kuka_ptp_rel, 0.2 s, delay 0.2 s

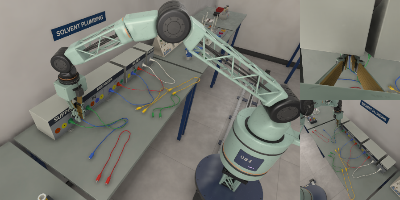R joints 61 54 64 0 62 29, 507 -864 887, 0 0 -100, -100 -1 0, 12. Torso joints 41. Camera 959 -193 1651, -67 -37 -65, -52 85 5

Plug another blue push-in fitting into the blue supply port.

PTP_REL {A1 0.10, A2 0.32, A3 -0.70, A4 0.01, A5 0.39, A6 -0.11}
GRIP(0.4)
